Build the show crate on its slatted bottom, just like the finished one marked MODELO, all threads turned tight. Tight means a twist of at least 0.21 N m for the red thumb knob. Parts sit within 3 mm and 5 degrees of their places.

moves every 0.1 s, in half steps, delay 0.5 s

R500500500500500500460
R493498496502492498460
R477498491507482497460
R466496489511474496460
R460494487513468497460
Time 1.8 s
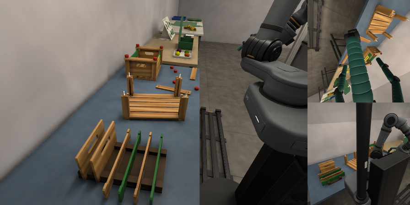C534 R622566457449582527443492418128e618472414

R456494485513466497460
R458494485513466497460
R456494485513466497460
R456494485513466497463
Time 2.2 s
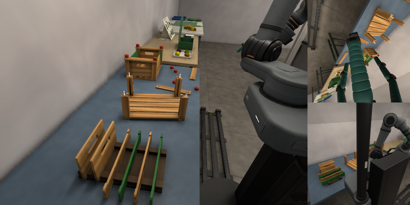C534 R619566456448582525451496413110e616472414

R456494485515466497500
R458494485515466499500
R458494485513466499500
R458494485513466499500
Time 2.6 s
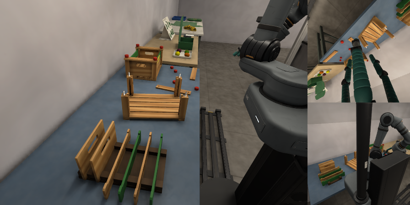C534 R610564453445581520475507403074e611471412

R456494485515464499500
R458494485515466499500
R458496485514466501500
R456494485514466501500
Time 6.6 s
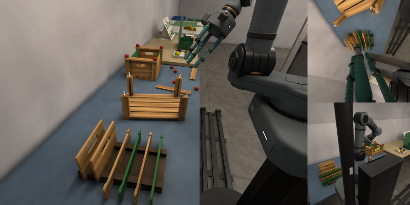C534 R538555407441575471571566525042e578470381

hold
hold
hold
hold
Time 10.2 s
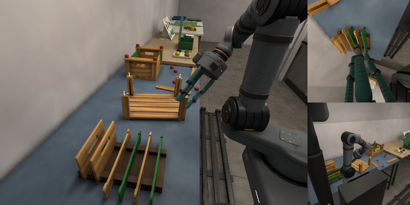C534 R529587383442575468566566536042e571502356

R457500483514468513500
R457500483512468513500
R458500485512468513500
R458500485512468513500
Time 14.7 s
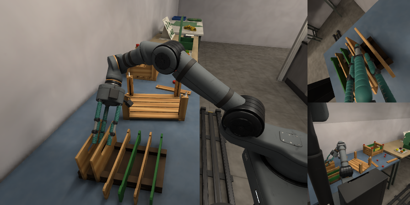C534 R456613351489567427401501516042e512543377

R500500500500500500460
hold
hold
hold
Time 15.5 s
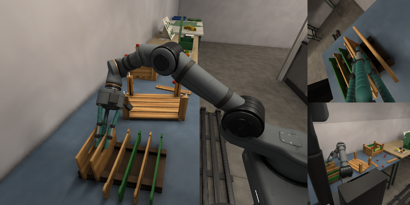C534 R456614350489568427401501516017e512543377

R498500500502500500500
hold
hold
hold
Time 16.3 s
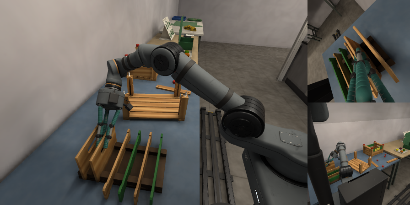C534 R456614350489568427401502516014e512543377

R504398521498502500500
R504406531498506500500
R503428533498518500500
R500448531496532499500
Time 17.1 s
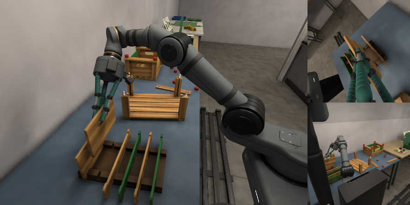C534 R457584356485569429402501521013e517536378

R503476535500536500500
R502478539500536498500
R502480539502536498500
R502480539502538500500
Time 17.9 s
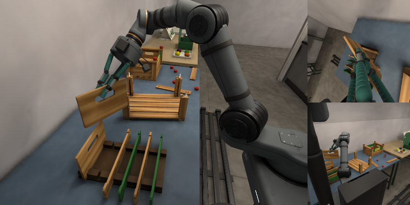C534 R457571371449568447428502570013e536516371

R503488542500538498500
R505490542502536498500
R505492544502536500500
R505492544500538500500
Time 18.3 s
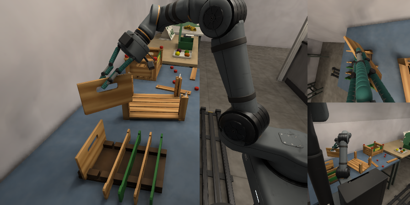C534 R457568380436568463451501587013e543511365

R503490544500538500500
R505492544500538500500
R505492544500538500500
R505492542500538500500
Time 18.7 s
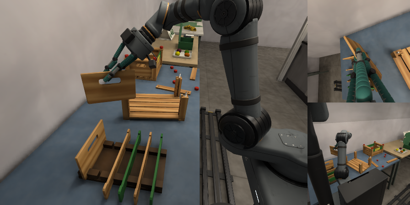C534 R458566390429568483478501597013e547508358

R505490542502538500500
R507490542502536498500
R507492544500538500500
R505494544500538500500
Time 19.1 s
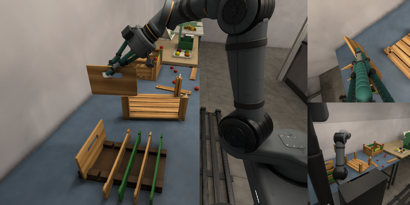C534 R459564401427568506510502599013e549506351

R505492542502538500500
R507490542502538500500
R507492542500538500500
R507492544500538500500
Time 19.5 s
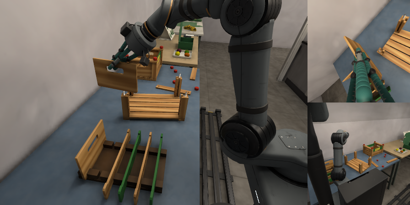C534 R460563409431568524534501594013e549506347

R507494542500538500500
R507496542500538500500
R507494542502538500500
R509496545502538500500
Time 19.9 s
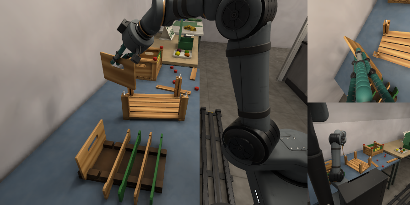C534 R462561420442568545562501578013e544508344

R509496543500538500500
R509498543500538500500
R509500543502538498500
R507502542502538500500
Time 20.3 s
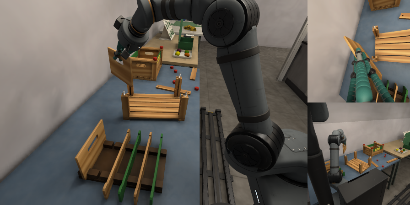C534 R463560430457568559582501557013e537512345

R507504542500538500500
R509508545500536500500
R508520547502528500500
R507528544502518500500
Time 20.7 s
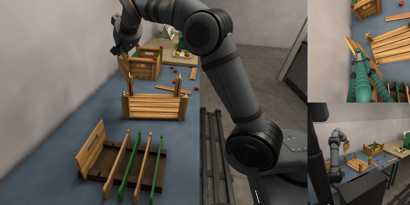C534 R465559438474568568594501535013e530517349

R504530529500508500500
R501528513
R500524502
R498522498
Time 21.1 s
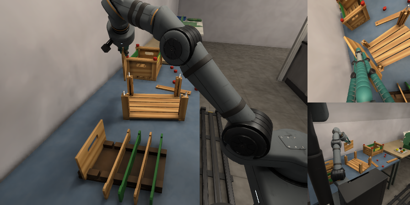C534 R467560447494568573600501508013e518528360

R500514500
hold
hold
hold
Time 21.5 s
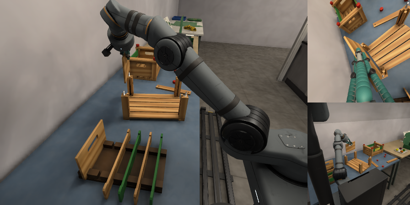C534 R468567453498568573600501502013e515534366

R499520496502502502500
R501542494501504504500
R501544494502504502500
R501534496
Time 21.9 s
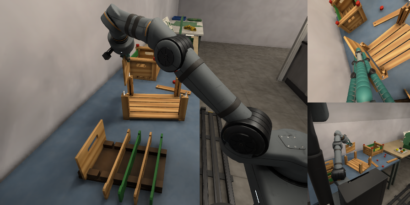C534 R468569453498568573600501502013e515534365

R502526500
R502520500
R500518498
R498516500
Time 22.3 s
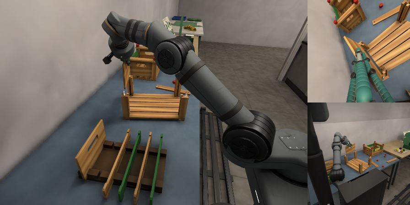C534 R468575452498567574600503500013e515535363

R500510500
hold
hold
hold
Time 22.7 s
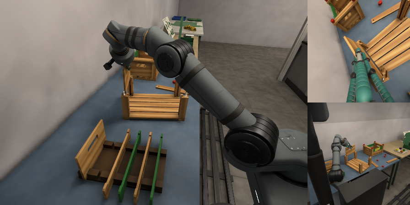C534 R468581452499567574600503500013e515537361

R500524500
R500548502e500526492
R500562502
R500564498
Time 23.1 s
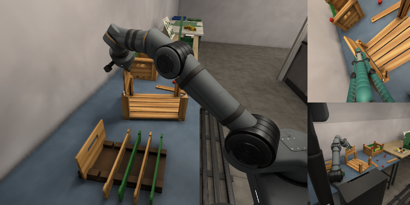C534 R468583452499567574600503500013e515538361

R500566498
R500566500
R500562500
R500554500
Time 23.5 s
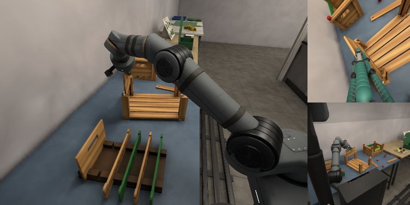C534 R468590452498567574600503500013e514540360

R500538500
R500526500
R500512500
hold
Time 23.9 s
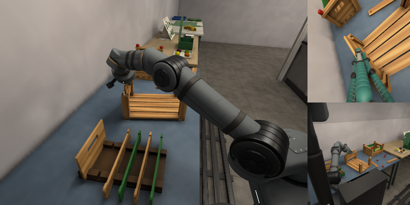C534 R468604452499567574600503500013e513548360

hold
R500506500
R500510500
R500512500
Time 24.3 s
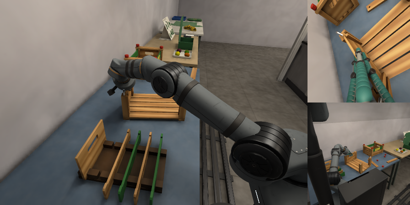C534 R468612452499567574600502500013e513553360

hold
hold
R500512500500500500517
hold
hold
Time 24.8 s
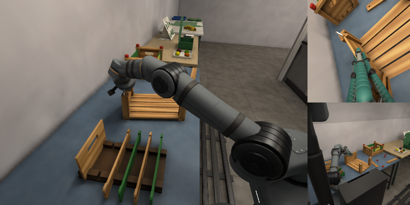C534 R468612452498568574600503500013e513553360

hold
hold
hold
R500484500500500500511
R500454498
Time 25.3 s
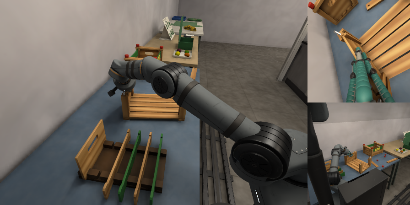C534 R468614452498568573600503500021e513553360

R499424496500504500500
R500406492500508498500
R497402483498508498500
R495406466498508498500
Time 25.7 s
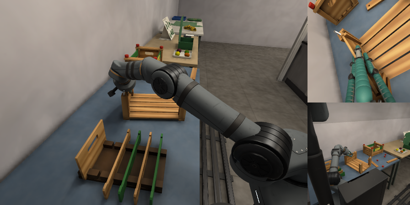C534 R468614452498568574600503500031e513554360

R492426451500508498500
R490458443500508498500
R492484453
R496496479
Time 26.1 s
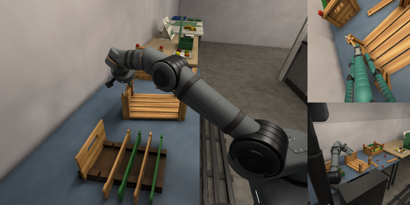C534 R468599451500567574600502497042e513546359

hold
hold
hold
R498500498
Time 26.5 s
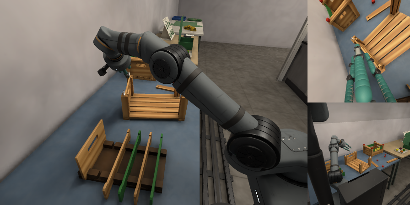C534 R466583440505568574600501491042e511538354

hold
B500506500
B500516500
B500528500
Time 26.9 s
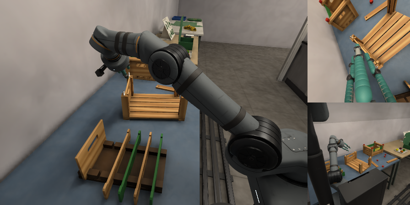C534 R466583439506568573600501491042e511538353

R497498493500500500500 B500539500
B500548500
B500555501
B500561501
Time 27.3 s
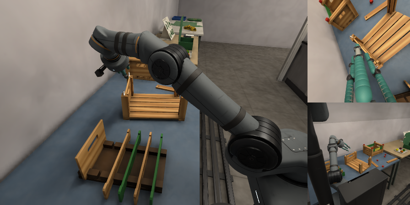C534 R466583438506568573600501491042e510538351

B500564500
B500565500
B500563500
B501560501
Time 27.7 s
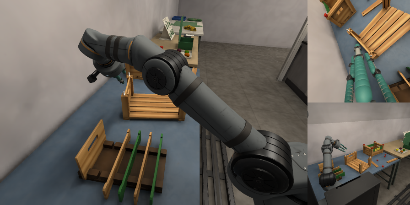C534 R461583420506568573600501491042e506538331

B501555501
B500548500
B500539500
B500528500
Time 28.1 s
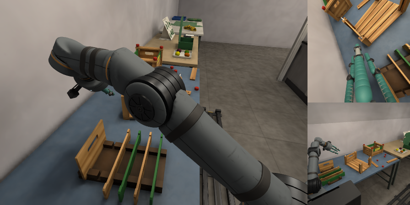C534 R455583392506568573600501491042e499538303

B500517500
hold
hold
hold
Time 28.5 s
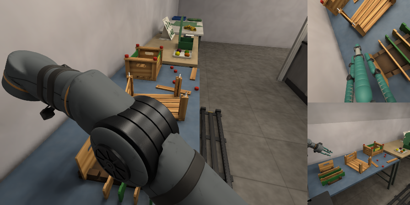C534 R450583371506568573600501491042e495538286

hold
hold
R497520483500502500500
R496542469500506500500
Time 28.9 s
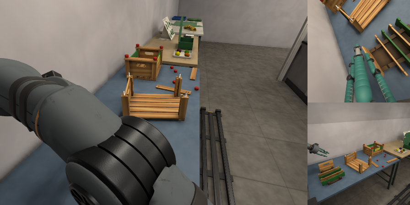C534 R448582362506568573600501491042e493538277

R495558456500506498500
R494564454498506498500
R497560465498506500500
R498550479500504500500
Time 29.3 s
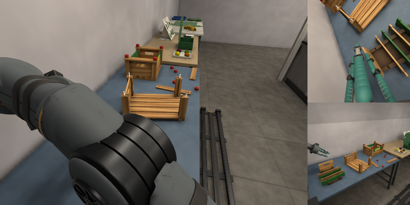C534 R448583363506568573600501491042e493539277

R500528490
R499508496
hold
hold
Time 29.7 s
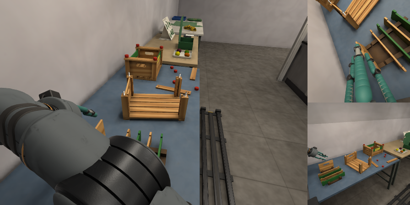C534 R447596354510568573599500486042e491543271

hold
hold
hold
R500498502
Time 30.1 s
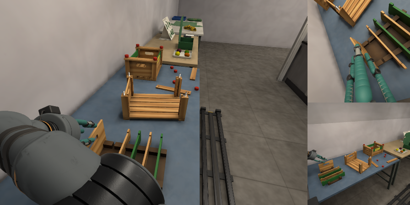C534 R447601352511568573599500485042e490545269

hold
hold
hold
R502522509498504500500
R504542519
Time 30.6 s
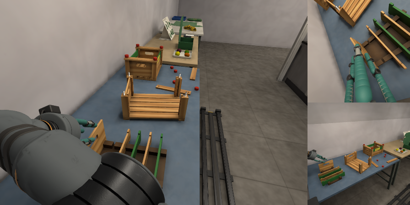C534 R447601352511568573599500485042e490545270

R503550523498502498500
R502544519500502500500
R501538513
R502534511
R501520506
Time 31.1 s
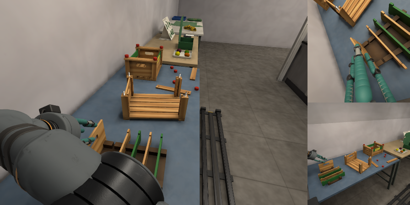C534 R447602352512568572599500484042e489546271

hold
hold
R500500498500500500460
R500500500500500500460
